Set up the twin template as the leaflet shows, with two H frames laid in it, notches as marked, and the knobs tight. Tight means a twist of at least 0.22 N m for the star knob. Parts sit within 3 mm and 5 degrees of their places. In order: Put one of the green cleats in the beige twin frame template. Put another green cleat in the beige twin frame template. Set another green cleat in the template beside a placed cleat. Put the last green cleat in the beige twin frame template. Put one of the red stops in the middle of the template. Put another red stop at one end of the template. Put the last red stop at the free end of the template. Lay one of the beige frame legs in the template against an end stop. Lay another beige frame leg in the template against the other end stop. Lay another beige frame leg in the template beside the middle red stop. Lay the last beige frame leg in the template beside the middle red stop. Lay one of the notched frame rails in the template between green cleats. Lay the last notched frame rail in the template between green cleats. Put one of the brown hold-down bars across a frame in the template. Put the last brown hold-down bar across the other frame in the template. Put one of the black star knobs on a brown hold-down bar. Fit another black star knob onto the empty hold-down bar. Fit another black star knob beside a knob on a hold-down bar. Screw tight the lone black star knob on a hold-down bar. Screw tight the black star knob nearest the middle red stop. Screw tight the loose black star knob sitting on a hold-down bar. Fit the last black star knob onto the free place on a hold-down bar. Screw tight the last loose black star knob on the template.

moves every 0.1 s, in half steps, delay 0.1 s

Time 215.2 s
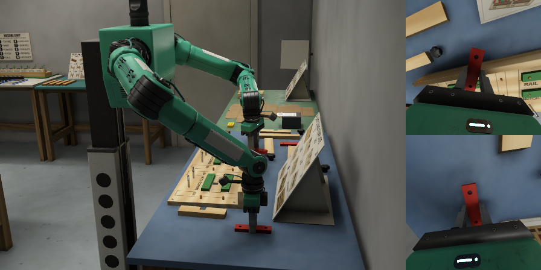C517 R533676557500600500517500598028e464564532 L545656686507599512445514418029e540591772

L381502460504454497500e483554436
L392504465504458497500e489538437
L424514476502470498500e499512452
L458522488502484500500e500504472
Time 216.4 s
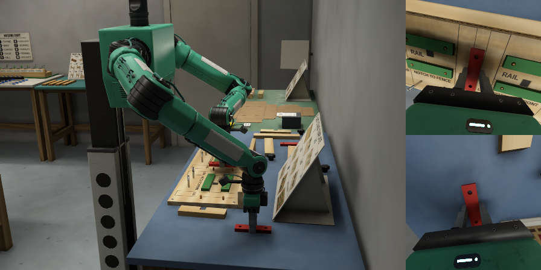C517 R533676557500600500517500598028e464564532 L514667676503598518484518403029e536605756

hold
L500500500
L500504498
L500508498
L500510500
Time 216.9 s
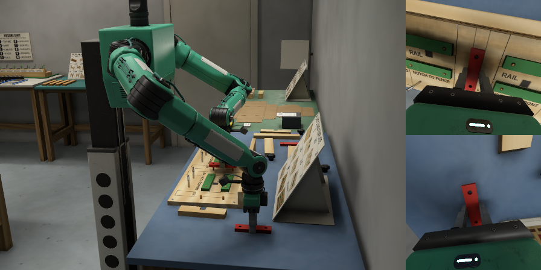C517 R533676557500600500517500598028e464564532 L515668675503598518484518403029e536605755

L498510502
L498510502
L498510502
L498510502
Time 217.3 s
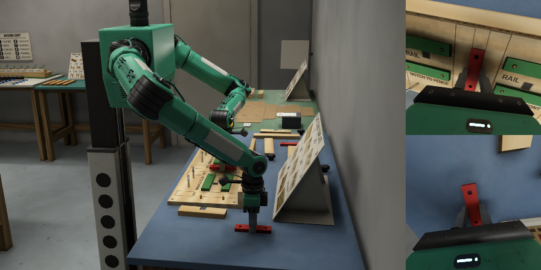C517 R533676557500600500517500598028e464564532 L515670675503598518483518403029e535606755

L498508502
L498506502
L498504502500500500514
L498502502500502500511
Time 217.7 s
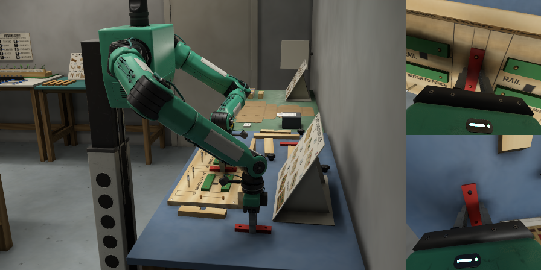C517 R533676557500600500517500598028e464564532 L515672675503598518483518403029e534607755

hold
L500500500500500500500
hold
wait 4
L498494500
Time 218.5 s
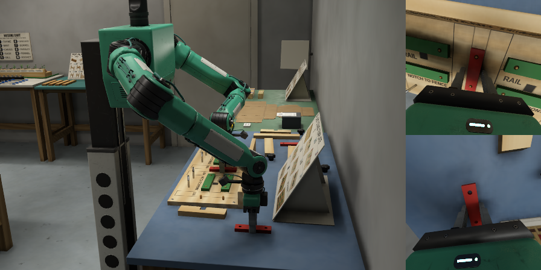C517 R533676557500600500517500598028e464564532 L515672676503598518483518403039e534607755

L500484500
L503468504
L508456515498500500506
L529450536
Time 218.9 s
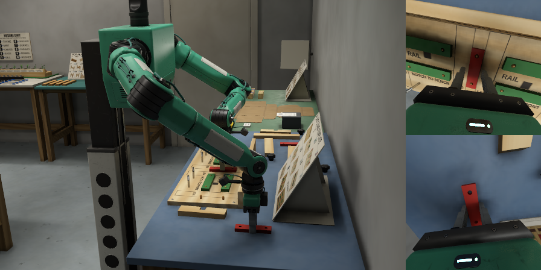C517 R534676557500600500517500598028e464564532 L515668676503598518483518403040e535605755

L553450559496498501500
L574456580496498501500
L584466593494498501500e501446607
L591478598494498501500e493444610
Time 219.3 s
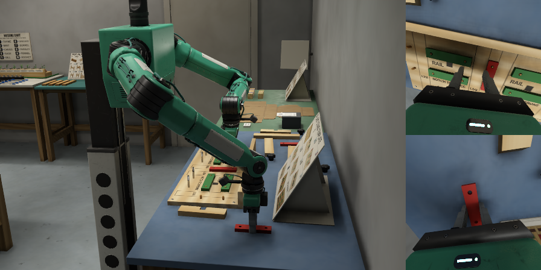C517 R534676557500600500517500598028e464564532 L528658689502599515484515402046e537598769

L591492598494498501500
L593498598494498501500
L591498598
L593500600496498499500
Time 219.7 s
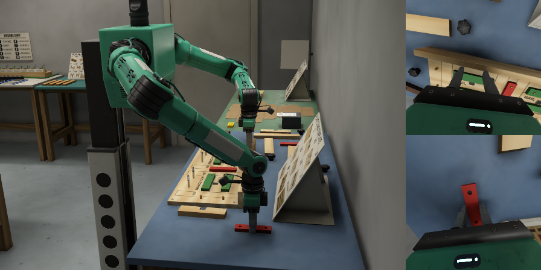C517 R533676557500600500517500598028e464564532 L547657709501599511485511402046e534588792

L593500598494498499500e471466567
L590500596494498501500e475468554
L590500596494498501500e478474544
L593508598494498499500e479482535
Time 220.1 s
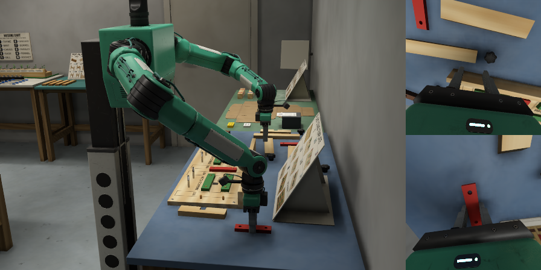C517 R533676557500600500517500598028e464564532 L567657730500600507486507401046e528581806

L593518598494498499500
L590534596494500499500
L590546594494500499500
L585550589496498501500
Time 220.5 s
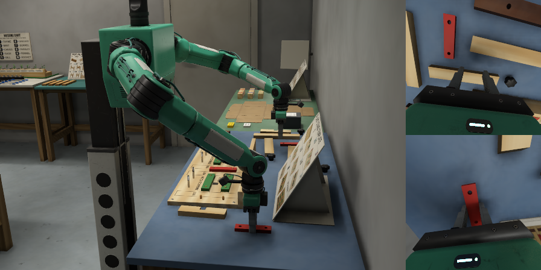C517 R533676557500600500517500598028e464564532 L587662750500600502487502401046e524579812

L573548577496498501500
L549534550
L524518529
L507506509500500498500
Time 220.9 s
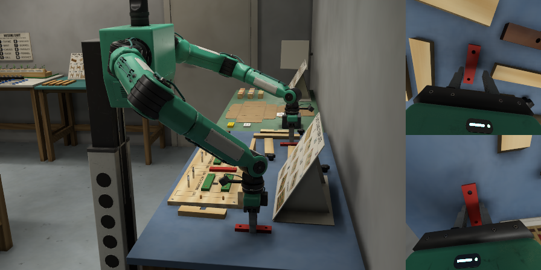C517 R534676557500600500517500598028e464564532 L600671765499600500488499401046e525583809

hold
hold
hold
hold
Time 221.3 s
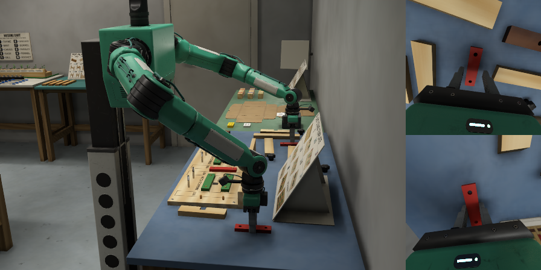C517 R533676557500600500517500598028e464564532 L601671765500600499488499401046e525583809

hold
hold
hold
L498500500
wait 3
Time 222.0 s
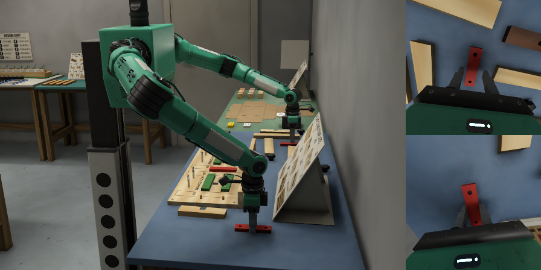C517 R534676557500600500517500598028e464564532 L601672765500600499488499401046e525583808

L498506502e507498493
L499514504
L499522504
L498526502
L498518502
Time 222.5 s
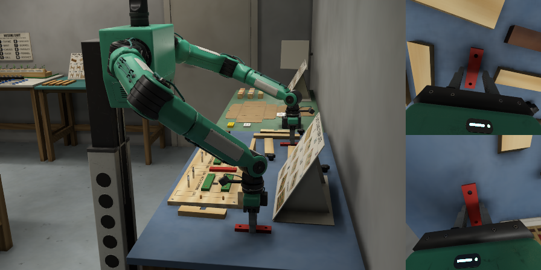C517 R533676557500600500517500598028e464564532 L601675765500600499488499401046e526584808

L498506500
L498498500
L496498501500500500470
hold
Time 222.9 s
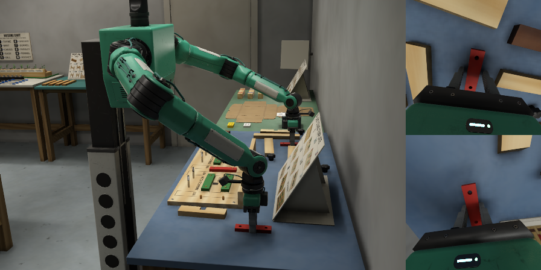C517 R534676557500600500517500598028e464564532 L601677766500600499488499401046e526585807

L498498500
hold
hold
hold
R496486503 L496490501
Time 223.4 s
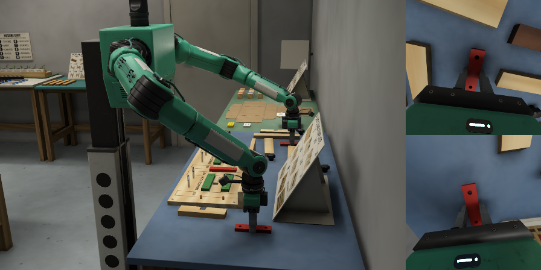C517 R533676557500600500517500598028e464564532 L601677766500600499488499401028e526585807

R495470507 L492478499
R485446522 L471456492
R472428544 L443438486
R453420571 L410430476500502500500
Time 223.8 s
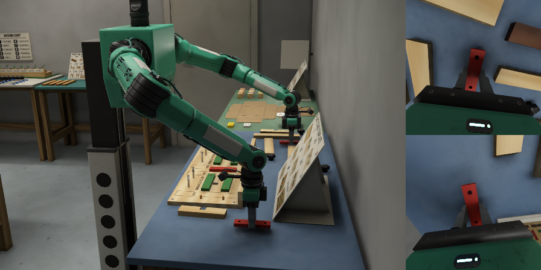C517 R532671559500600500517500598028e461561531 L599673765500600500488500401028e524583810

R438428592 L387432471
R434454602e492488497 L376444467500502500500e459468550
R434478608e510496503 L374460463500502502500e463472541
R434494606e523506507 L376480463500502502500
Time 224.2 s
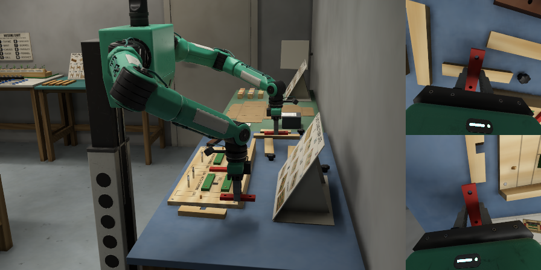C517 R521657577501600500517500598028e454557529 L578659759501600500487500401028e515576822

R434500606 L373494461500502502500
R435508600 L371500462500504502500
R444518587 L374500463
R460534560 L380500466
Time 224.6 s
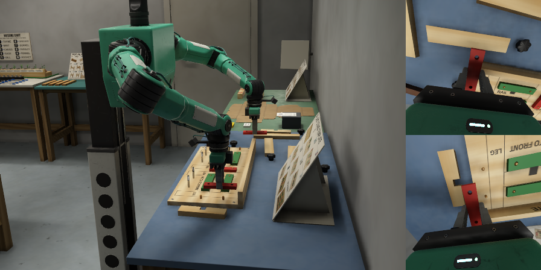C517 R508657598500600499517501598028e460560530 L552657751501600500485500401028e508574828

R477548536 L388504467
R490544516e524524513 L414518474500502502500
R495530505e515510506 L445530483
L475540491
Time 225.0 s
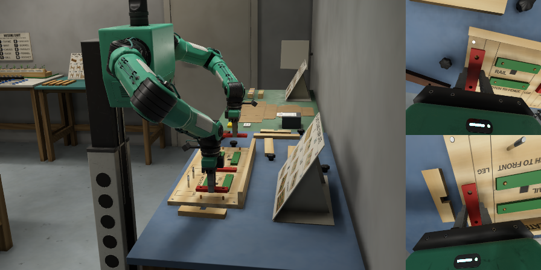C517 R502665607500600500517500598028e467566534 L529658744500600500484500401028e505577830

L490544497
R498498500 L496536501
L498520500
L500508500
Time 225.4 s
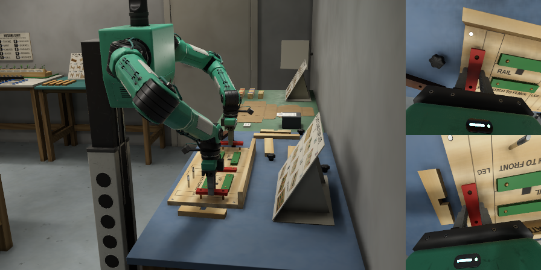C517 R502667607500600500517500598028e467567534 L526667743500600500483500401028e505581828

hold
L498498500
hold
L498498500
hold
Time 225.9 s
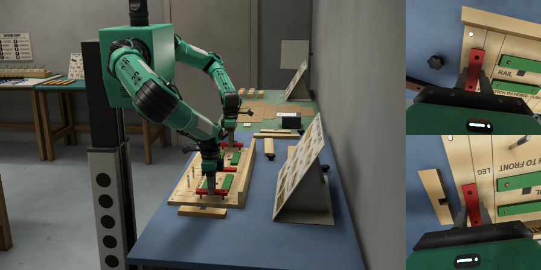C517 R502667607500600500517500598028e467567534 L526668743500600500483500401028e505582828

R498502500 L498500502
R498506498 L501504504
R498508498 L501508504500502498500
R498510500 L498510502
R496510503 L498510500
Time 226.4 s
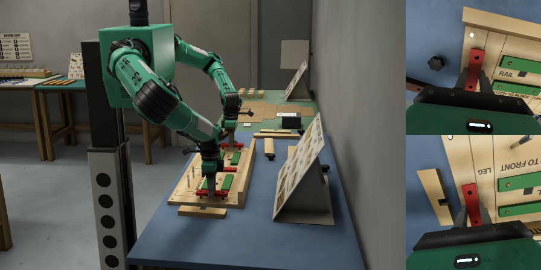C517 R502668607500600500517500598028e467567534 L527669744500600500483500401028e505582828

R496510503 L498508500e507498495
R498510500 L498508500
R500512500 L498510500
R498510500 L498510500
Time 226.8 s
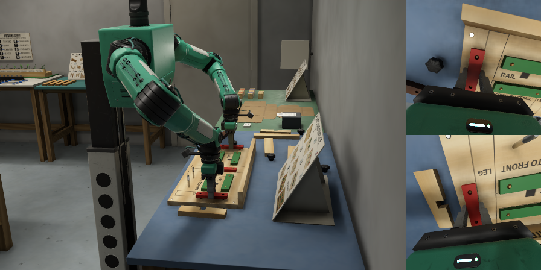C517 R502671607500600500517500598028e468569535 L527671744500600500483500402028e505582827

R498506500 L498506500
R498502500500500500515 L498502500500500500515
R498502500500500500511 L498502500500500500511
hold
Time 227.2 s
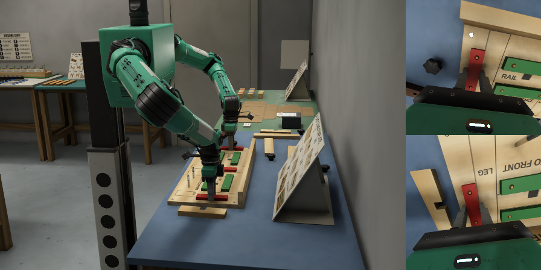C517 R502672607500600500517500598040e468569535 L526673744500600500482500402034e505583827

hold
hold
hold
R498492500 L498490500
R503482504500502500500 L498480500
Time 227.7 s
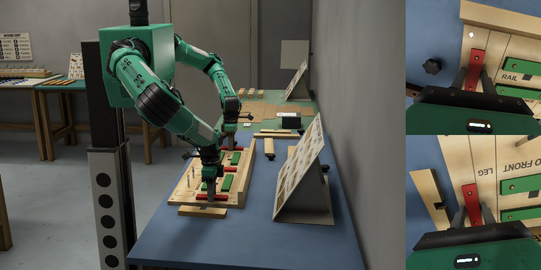C517 R502672607500600500517500598039e468570535 L526673744500600500482500402039e505583827

R520460515500514500500 L500466500
R543440530502528500519 L502452502500498500519
R569424549502546500500e556482522 L518444501500492500500
R588420564500558500500e580484537 L540446498498482500500
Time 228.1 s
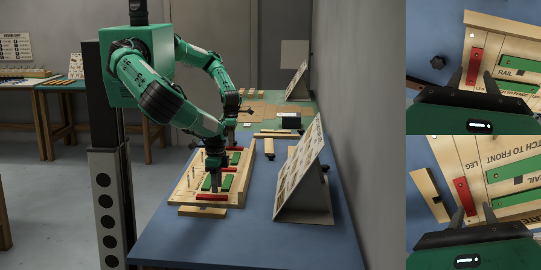C517 R508663611500600500531500595055e471568536 L527665744500600500484500401058e505580828

R599420571500564500500e590484548 L574456498498468498500
R599424573500566500500 L604470495500454498500
R601438573500568500500 L620484493500446498500
R599458573502568500500 L626492490498444498500e547510459
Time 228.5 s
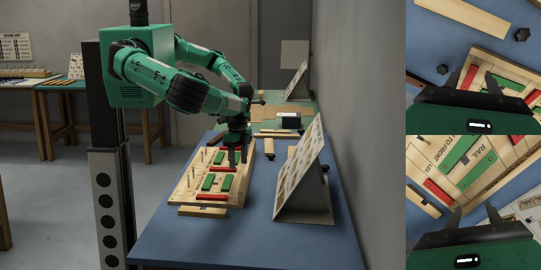C517 R529647626500600500571500570058e488564545 L545657743501600500510499401058e508578827

R599478573502566500500 L628496492497444496500e548510455
R599490573500568498500 L630496492497444496500e549516449
R601496573500568498500 L630498494497442496500e550520442
R599498571502566498500 L632498494497442496500e552516438
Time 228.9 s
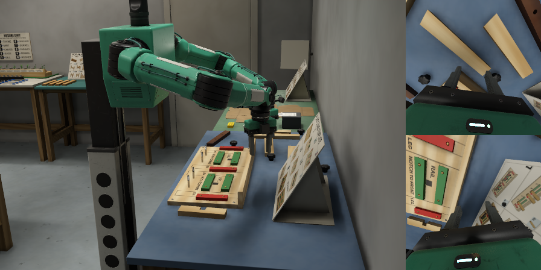C517 R551643642500600500596500528058e505566560 L573657741503600499549498413058e518580818

R590500564502560500500 L630502492497444496500e553516430
R576500554502552498500 L630506492497444496500e554518422
R549498533500534498500 L628522492497444496500e554522410
R525498517500520498500 L630534490497444494500e554524395
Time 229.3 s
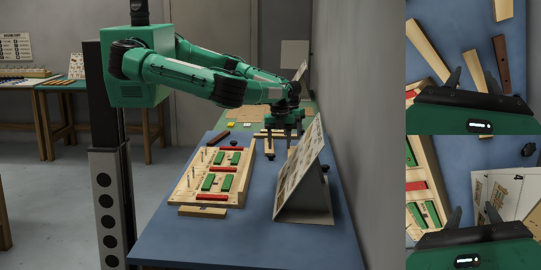C517 R569643655500600500599500487058e516569577 L600659740504600498580495440058e528583804

R508498503 L620542489497448494500e551524386
L602540492497454496500e542520383
L568530494497468496500e531512407
L534518497499484496500
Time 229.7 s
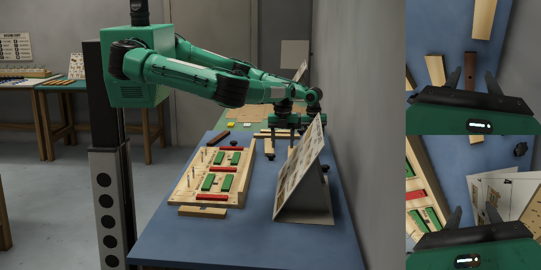C517 R571643656500600500598500482058e518570581 L624667739506600498596494473058e539588782

L512506502
hold
hold
hold
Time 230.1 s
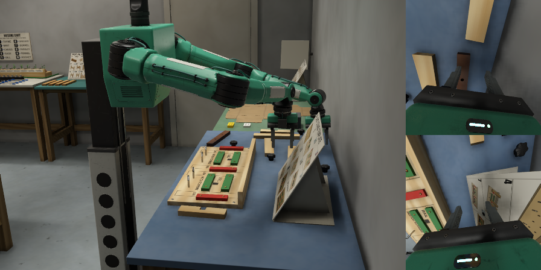C517 R571643656500600500598500482058e518570581 L627669739508600498597492477058e540588776

hold
hold
L496496499
R496498499 L494496499
hold
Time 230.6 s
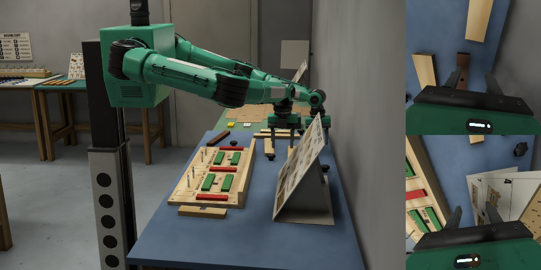C517 R571643656500600500598500482058e518570581 L627669739508600498597492477058e540588776

hold
hold
B500504500
B500515500
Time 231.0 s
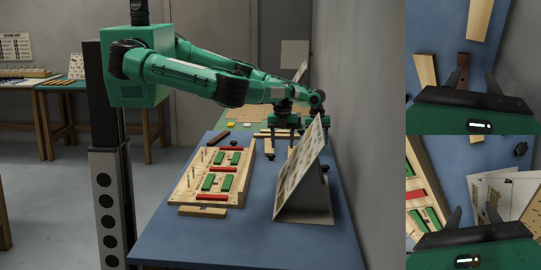C517 R571643656500600500598500482058e518570581 L627669739508600498597492477058e540588776

B499531500
R499498508 B499546500
B499554500
L499500508 B499556500
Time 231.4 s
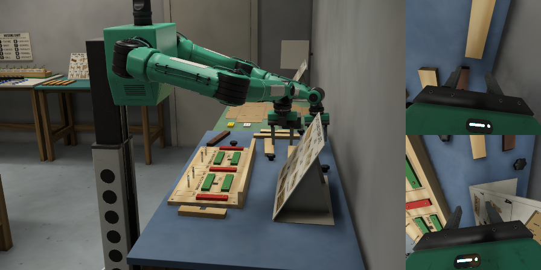C517 R573643670500600500598500482058e520570592 L629668752508600499597492477058e542588788

B499550500
B500541500
B500526501
hold
